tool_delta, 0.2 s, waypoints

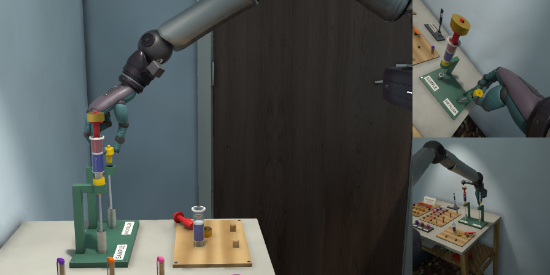R -210 251 1101, 0 100 0, -93 0 -36, 13, tips 15 31 124, 24 60 126, 6 59 125, -10 43 56, -22 42 51. Base. Camera 446, 0 21 98, 100 1 0

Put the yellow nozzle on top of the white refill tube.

R500500504498505500487t503518494i498489496m500493497r500500500l500500500 B500500500
